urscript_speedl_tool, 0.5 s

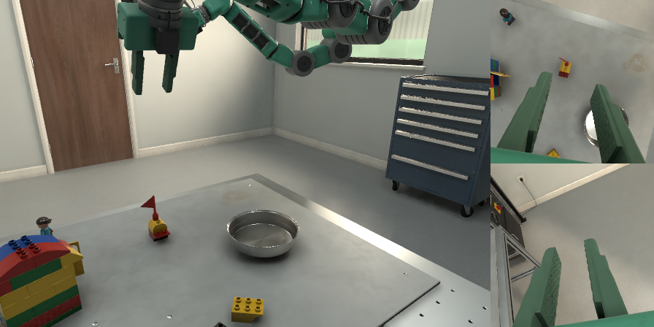R -279 -22 1239, -81 50 -30, -35 0 94, 27. L -164 75 596, -27 88 39, 82 0 57, 43. Base. Camera 399, 0 34 94, 100 0 0

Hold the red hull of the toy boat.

speedl(in_tool([-0.085, 0.000, 0.049, 0.00, 0.00, 0.00]), a=5) # right
rq_move(189) # right
speedl(in_tool([-0.045, 0.001, 0.086, 0.00, 0.00, 0.00]), a=5) # left
rq_move(150) # left
set_base([0.000, 0.000, 0.000])
